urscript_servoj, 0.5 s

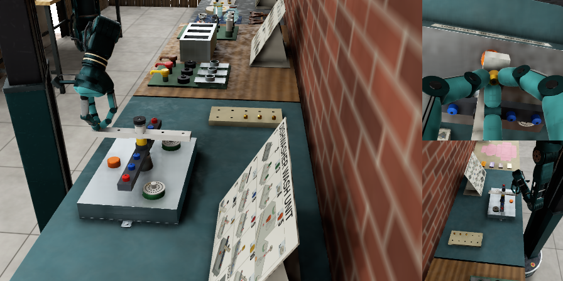R joints 80 -15 129 -30 -87 -135, 68 -249 980, 0 1 -100, 66 75 0, 7, tips 0 -12 152, 13 8 152, -7 4 152. Torso joints 840. Base. Camera 85 -1323 1504, 23 84 -49, 96 -26 0
servoj([1.3957, -0.2567, 2.2492, -0.5278, -1.5235, -2.3491])
rq_move(242)
set_thumb([0.000, -0.012, 0.152])
set_index([0.013, 0.008, 0.152])
set_middle([-0.007, 0.004, 0.152])
set_torso([0.840])
set_base([0.000, 0.000, 0.0000])

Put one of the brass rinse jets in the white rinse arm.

servoj([1.3960, -0.2560, 2.2567, -0.5276, -1.5305, -2.3538])
rq_move(233)
set_thumb([0.000, -0.016, 0.152])
set_index([0.015, 0.009, 0.152])
set_middle([-0.010, 0.006, 0.151])
set_base([0.000, 0.000, -0.0005])
